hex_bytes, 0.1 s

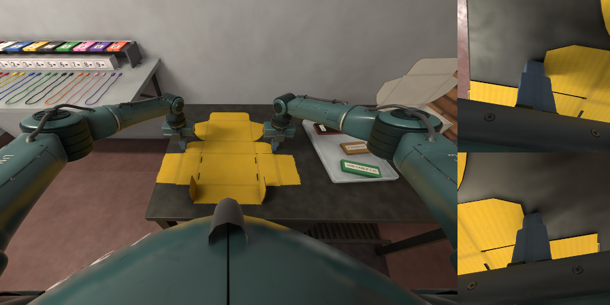R 191 529 478, 3 100 -1, 100 -3 -2, 0. L -191 529 484, -2 100 0, 100 2 -1, 0. Base. Head 0 50. Camera 541, 0 76 65, 100 0 0

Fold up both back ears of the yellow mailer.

7FB7FC7D483C7FD7FDFFF8028047D17BE7FC805FFF800800800800800
